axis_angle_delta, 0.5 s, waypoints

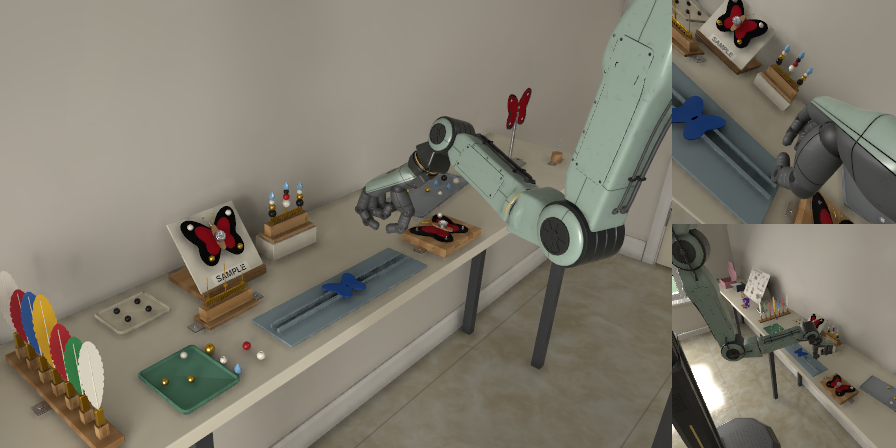R 577 -95 72, 0 0 -100, 98 21 0, 5, tips 22 39 128, 24 74 131, 8 52 90, -13 48 79. Base. Camera -185 848 694, 62 -65 -45, -71 -70 3

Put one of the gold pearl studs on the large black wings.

position: -1.2 19.2 0.0; rotation: 0.20 -0.05 0.98 1.1; gripper: 0.5; thumb: 0.0 0.0 0.0; index: 0.0 -0.1 0.0; middle: -0.1 0.0 0.0; ring: 0.0 0.0 0.0
base: 0.0 0.0 0.0
